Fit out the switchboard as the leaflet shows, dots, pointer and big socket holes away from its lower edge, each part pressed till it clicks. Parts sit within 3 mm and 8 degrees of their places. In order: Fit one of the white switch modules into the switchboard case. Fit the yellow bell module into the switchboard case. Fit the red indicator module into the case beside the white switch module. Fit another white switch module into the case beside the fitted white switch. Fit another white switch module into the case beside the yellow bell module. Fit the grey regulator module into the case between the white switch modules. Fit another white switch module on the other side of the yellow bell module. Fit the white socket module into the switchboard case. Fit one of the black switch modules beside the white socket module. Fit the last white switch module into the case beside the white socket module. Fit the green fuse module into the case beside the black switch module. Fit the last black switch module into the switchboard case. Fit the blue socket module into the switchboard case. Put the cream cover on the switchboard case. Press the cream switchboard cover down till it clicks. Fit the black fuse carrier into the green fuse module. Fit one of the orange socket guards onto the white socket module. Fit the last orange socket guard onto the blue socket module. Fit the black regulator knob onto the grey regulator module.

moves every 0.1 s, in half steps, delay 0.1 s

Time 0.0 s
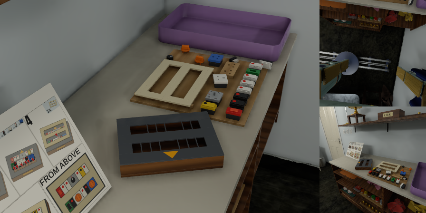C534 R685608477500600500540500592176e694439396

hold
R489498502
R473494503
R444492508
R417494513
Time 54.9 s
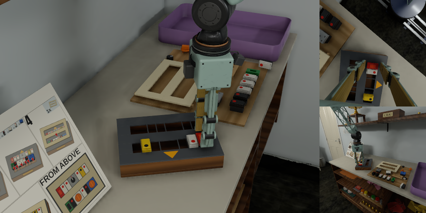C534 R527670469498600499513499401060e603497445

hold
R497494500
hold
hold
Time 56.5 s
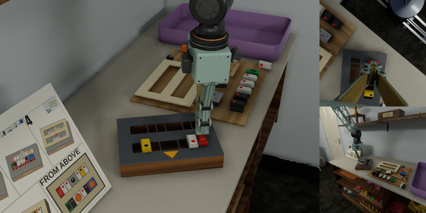C534 R526667469498600499512499401000e604496444

R500512500
R500510500
R500510500
R500512500
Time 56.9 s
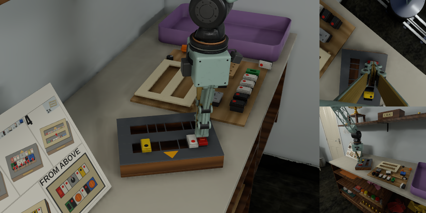C534 R526670469498600499512499401000e603497445

R502512499
R502512499
R500516500
R500520500
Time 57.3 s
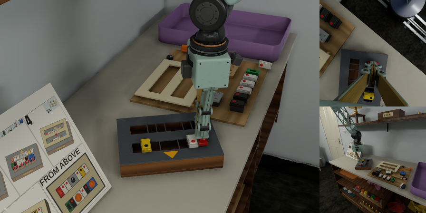C534 R526671469498600499512499401000e602498445

R500522500
R502522499
R500528500
R500532500
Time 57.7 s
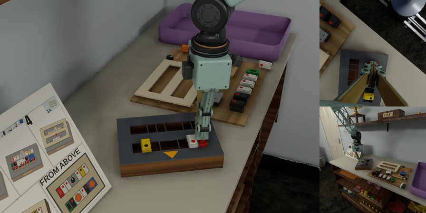C534 R526672469497600499513500401000e602499445

R498502501500500500500
R500502500500500497500
R500502500500500497500
hold
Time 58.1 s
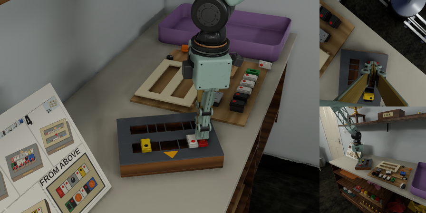C534 R526672469497600499513499401000e602498445

hold
hold
R500496500
R500488500
hold
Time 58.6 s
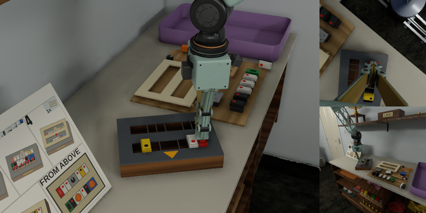C534 R526671469498600499513499401000e602498445

hold
R500500500
hold
hold
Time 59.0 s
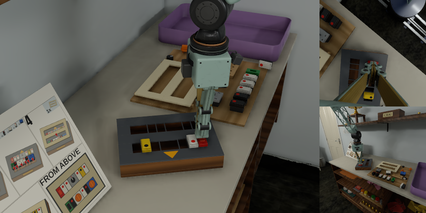C534 R526670469498600499513499401000e603498445

hold
R504494509500498497540
R512486523502496496540
R530484550507490492540
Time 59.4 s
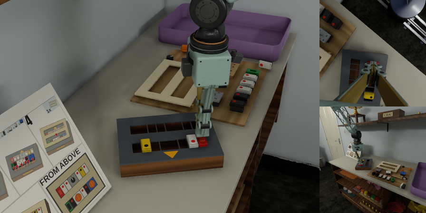C534 R526669470499600500513500401000e603497445

R544486577509486488540
R557492602513480483540
R564494617516476478536
R567494622519474476500
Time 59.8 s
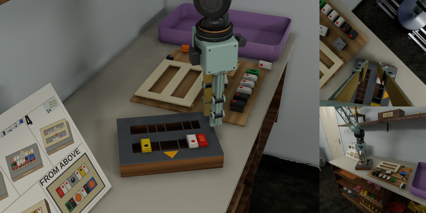C534 R536667487506600506525504403045e606496450

R569496623521474475500
R571500624521474475500
R568502623521474475500
R569502623523474473500
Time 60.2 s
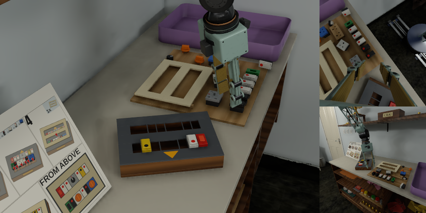C534 R550666512519596519544509411059e607499459

R568500623523474473500
R569502623523474473500
R570504622523472473500
R569506621523472473500
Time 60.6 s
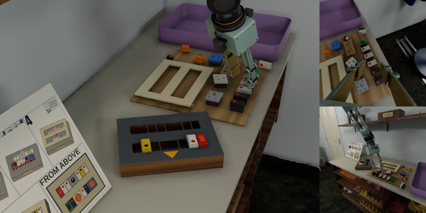C534 R564666537530589534561510421059e608504468

R569506621523474473500
R569508621524474472500
R569510621523474473500
R567510615521474475500
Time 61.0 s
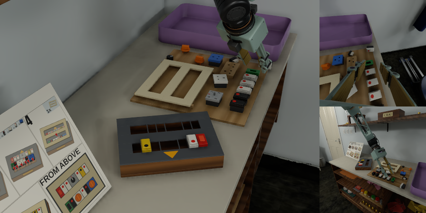C534 R579668562537578551576506435059e610510478

R563514605519476476500
R548518582517482480500
R530518555515486487500
R516520528510492493500
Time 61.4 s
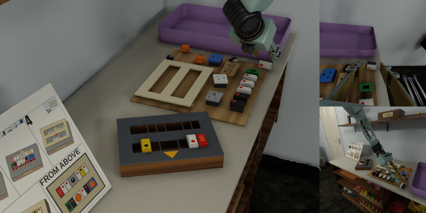C534 R590671581540567563585500447059e612517487

R507518510
R498514501
R499508498
R500502500
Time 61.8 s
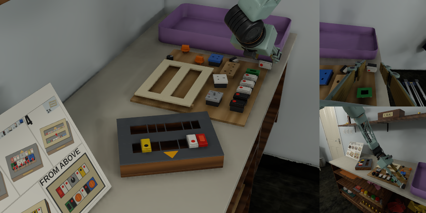C534 R591674583540564566586500449059e611521490

hold
hold
R500502500
hold
hold
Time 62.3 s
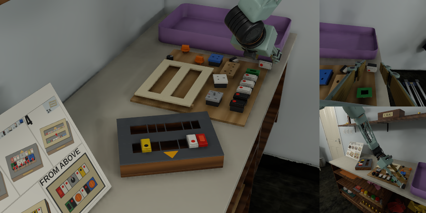C534 R591675583539564566586500449059e610522490

hold
R498512501
R497526500
R497534500
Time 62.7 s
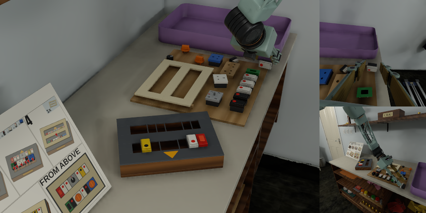C534 R591676584539564566586500449059e610522490

R499532498500500500500
R500520500
hold
hold
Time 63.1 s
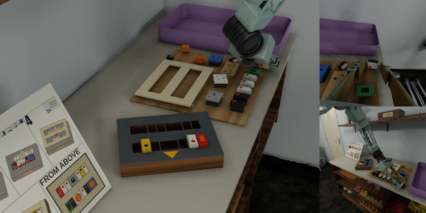C534 R591682584540564566586499448059e608528491

hold
R500502500500500500477
R502500499
hold
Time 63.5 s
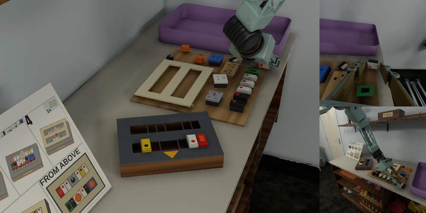C534 R591682584540564566586500449057e608527491

hold
hold
hold
hold
hold
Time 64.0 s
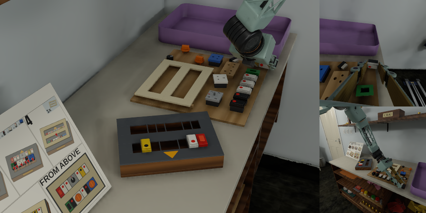C534 R591681583540564566586500449044e608527491

R496484495
R489468486498498497500
R472454459493494488500
R453456433489488476500
R435462409485484466500
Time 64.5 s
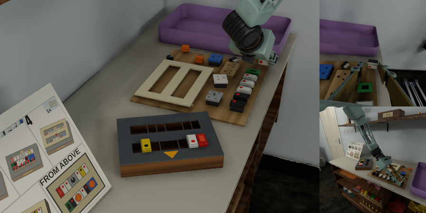C534 R589676580540564566587496451044e608523487

R426468396480482460500
R422474391474480457500
R421480389469478458500
R421484389465478459500
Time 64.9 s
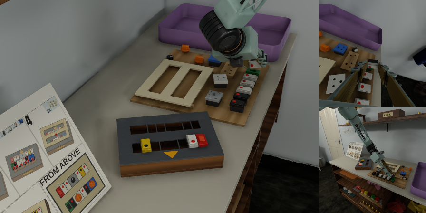C534 R574669560547562563588468466044e599523472

R421486389462476461500
R423488388456474463500
R423488388452472466500
R420488388448470466500
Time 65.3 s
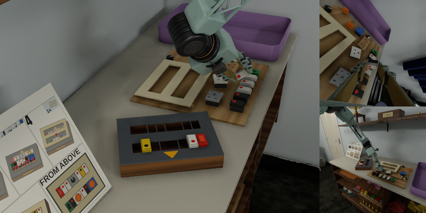C534 R558665537553564555579439495044e590527459

R420490388446470468500
R422492391444468472500
R425494394441464474500
R429494396441462477500
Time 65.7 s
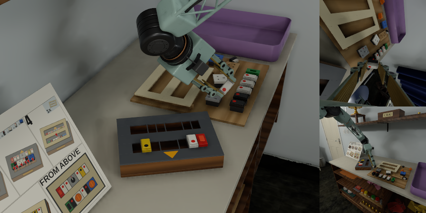C534 R542663514557570543560429536044e584533449

R431498399440462479500
R433498403441462484500
R434500407439460485500
R435500409441458487500
